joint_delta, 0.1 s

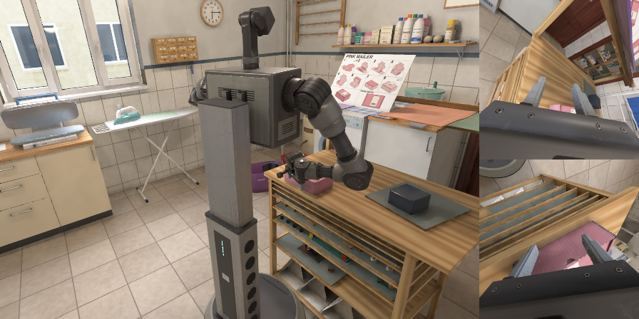R joints 27 24 -101 117 40 -76 -101, 327 -36 896, 46 26 -85, 18 91 37, 85. L joints 53 65 -86 117 0 -16 110, 543 238 1094, 67 -60 -43, -27 -75 61, 51. Torso joints 925. Base. Camera -793 -772 1609, 64 66 -40, 70 -71 -6

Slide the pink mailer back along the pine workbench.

R411508677488335520504500 L500500500499500501500500 B500500500
